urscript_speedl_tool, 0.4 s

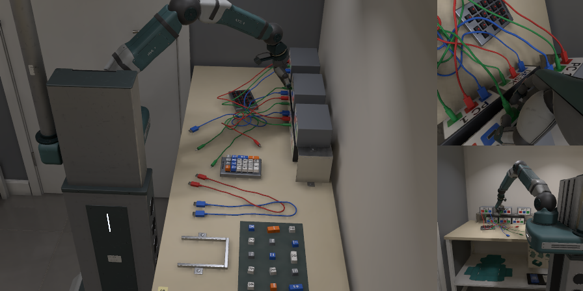R 264 1044 1742, 43 79 -44, 1 49 87, 12, tips 18 28 106, 17 66 108, 7 43 73. Base. Camera 1184, 0 60 80, 100 0 0

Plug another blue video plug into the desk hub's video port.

speedl(in_tool([0.032, -0.037, -0.099, -0.02, -0.02, -0.03]), a=5)
rq_move(224)
set_thumb([0.000, 0.000, 0.000])
set_index([0.000, 0.000, 0.000])
set_middle([0.000, 0.000, 0.000])
set_base([0.000, 0.000, 0.000])
